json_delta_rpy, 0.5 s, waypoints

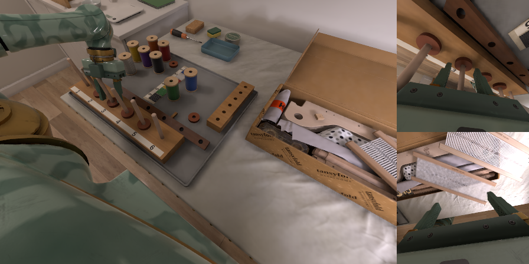R 537 -430 323, 0 0 -100, 0 -100 0, 110. L 334 520 69, -38 -18 -91, 44 -90 -1, 52. Base. Head 36 57. Camera 195 42 463, 44 32 -84, 59 -80 0

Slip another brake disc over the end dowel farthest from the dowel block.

{"right": {"position": {"x": 0.0, "y": -0.1, "z": 0.0}}, "left": {"position": {"x": 44.8, "y": 1.7, "z": 57.5}, "rotation": {"roll": 2.3, "pitch": -5.0, "yaw": 4.3}}, "base": {"forward": -0.1, "left": 0.1, "turn_left": 0.0}}
